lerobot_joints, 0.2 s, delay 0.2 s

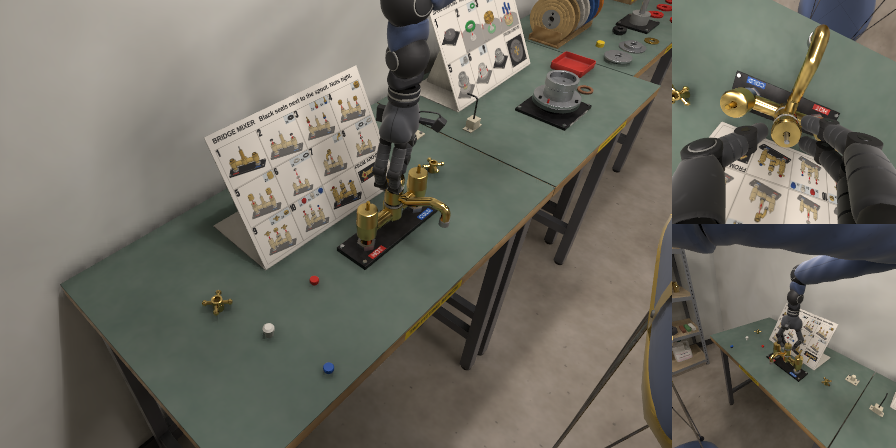R joints 93 55 -113 119 -71 -9 59, 617 -326 155, 0 1 -100, -5 100 1, 41, tips 0 -32 176, 15 31 178, -15 31 178. Torso joints 901. Camera 313 507 844, 34 -64 -69, -88 -47 0
{"j1.pos": 92.6, "j2.pos": 55.2, "j3.pos": -112.7, "j4.pos": 118.8, "j5.pos": -71.0, "j6.pos": -8.5, "j7.pos": 59.1, "grip.pos": 27, "thumb_x.pos": 0.0, "thumb_y.pos": -32.4, "thumb_z.pos": 176.3, "index_x.pos": 15.2, "index_y.pos": 31.3, "index_z.pos": 178.3, "middle_x.pos": -15.2, "middle_y.pos": 31.1, "middle_z.pos": 177.9, "t1.pos": 900.8}

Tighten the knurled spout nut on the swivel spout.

{"j1.pos": 94.6, "j2.pos": 54.5, "j3.pos": -115.6, "j4.pos": 118.9, "j5.pos": -69.2, "j6.pos": -8.4, "j7.pos": 14.9, "grip.pos": 27, "thumb_x.pos": 0.0, "thumb_y.pos": -32.3, "thumb_z.pos": 176.3, "index_x.pos": 15.2, "index_y.pos": 32.0, "index_z.pos": 178.3, "middle_x.pos": -15.2, "middle_y.pos": 30.6, "middle_z.pos": 177.8, "t1.pos": 901.8}
